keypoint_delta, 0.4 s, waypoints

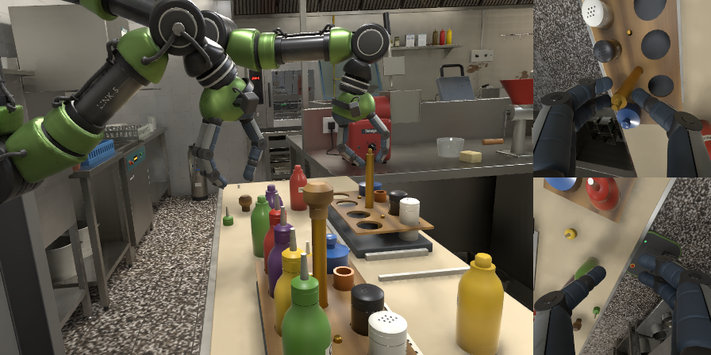R -60 131 592, 0 100 0, -82 0 -57, 38, tips 0 -28 145, 12 27 147, -12 26 146. L 215 158 805, 29 95 -8, -92 30 25, 23, tips 0 20 145, 12 -19 146, -12 -20 146. Base. Camera 1238, -1 23 97, 100 5 0

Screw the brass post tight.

R500500500500500500500500500t500500500i500500500m500500501 L512500464493498531460503609i500500500m500500500 B500500500
